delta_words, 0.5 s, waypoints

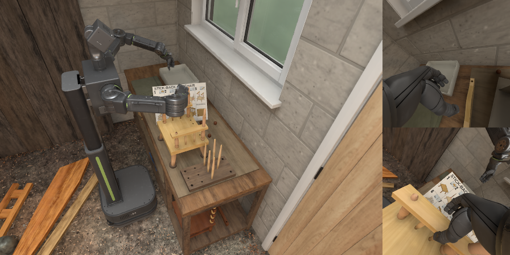R -95 944 1240, 0 100 2, -42 -1 91, 51, tips 13 7 105, 17 71 106, 3 71 105, -10 71 102, -23 72 92. L -143 885 1654, 14 98 -16, -38 -10 -92, 52, tips 13 -7 104, 17 -72 105, 3 -72 105, -10 -72 102, -23 -74 92. Base. Camera 1243, 1 68 73, 100 -2 0

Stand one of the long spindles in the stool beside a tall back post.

R right 30 up 40 near 70 cw 13 tipright 1 close 30t501516499i500486500m500487500r500486500l500487500 L near 1 tipaway 0 open 1t500500500i500500500m500500500r500500500 B500500500
